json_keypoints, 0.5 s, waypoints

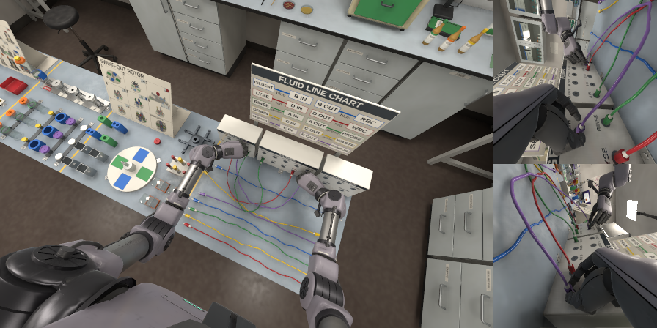R 567 -117 60, 65 12 -75, 7 97 22, 1, tips 15 36 124, 21 57 124, 5 45 63, -12 43 56, -28 40 51. L 556 205 125, 74 -3 -68, -16 96 -22, 11, tips 15 -28 124, 22 -64 126, 5 -44 74, -11 -40 66, -27 -38 59. Base. Camera 210 23 924, 33 15 -93, 42 -91 0
{"right": {"points": [488.3, -131.9, 149.5, 566.2, -127.4, 57.7, 567.5, -107.2, 62.2], "thumb": [15.4, 35.5, 124.1], "index": [21.4, 57.4, 124.3], "middle": [5.0, 44.9, 62.9], "ring": [-11.8, 43.2, 55.6], "little": [-27.7, 40.1, 50.6]}, "left": {"points": [467.7, 209.4, 206.1, 553.6, 220.1, 121.6, 558.5, 190.6, 128.4], "thumb": [14.6, -28.4, 124.3], "index": [22.0, -64.3, 126.0], "middle": [5.0, -43.7, 74.1], "ring": [-11.3, -40.1, 65.7], "little": [-27.0, -37.6, 59.2]}, "base": [0.0, 0.0, 0.000]}

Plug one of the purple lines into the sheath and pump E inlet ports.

{"right": {"points": [483.5, -131.9, 154.4, 561.2, -128.0, 62.5, 562.7, -106.4, 67.3], "thumb": [15.3, 34.5, 124.1], "index": [21.4, 58.6, 124.4], "middle": [5.0, 44.9, 63.0], "ring": [-11.6, 43.3, 55.6], "little": [-27.5, 40.2, 50.5]}, "left": {"points": [448.8, 208.9, 220.1, 534.9, 219.4, 135.8, 539.7, 190.2, 142.6], "thumb": [14.7, -28.5, 124.3], "index": [21.8, -64.3, 126.0], "middle": [5.0, -43.7, 74.2], "ring": [-11.5, -40.6, 65.5], "little": [-27.4, -38.0, 59.5]}, "base": [0.1, 0.0, 0.000]}
